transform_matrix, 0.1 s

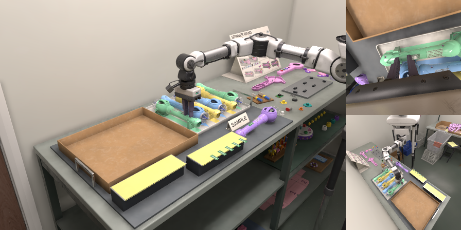R 833 113 77, -7 3 -100, 86 -51 -8, 20. Base. Camera 579 1234 663, 25 -85 -46, -96 -28 0
matrix: 0.512 0.856 -0.070 0.833 0.859 -0.511 0.031 0.113 -0.010 -0.076 -0.997 0.077; gripper: 0.020
base: 0.000 0.000 0.000

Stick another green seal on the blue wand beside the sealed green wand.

matrix: 0.512 0.856 -0.065 0.832 0.859 -0.512 0.028 0.114 -0.010 -0.070 -0.998 0.095
